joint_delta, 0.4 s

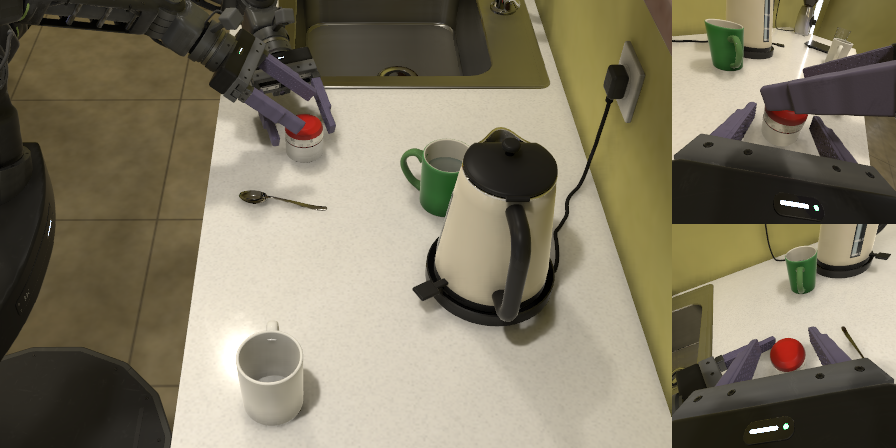R joints -80 64 -39 81 140 -43 93, 578 196 92, 80 -16 -58, -19 -98 0, 76. L joints -108 -57 -114 93 1 52 83, 579 206 38, 32 -88 -36, -94 -34 0, 85. Torso joints 527. Camera 620 -889 925, 1 70 -71, 100 -1 0

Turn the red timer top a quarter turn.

R440396494565481448481521 L518633521468493594570513
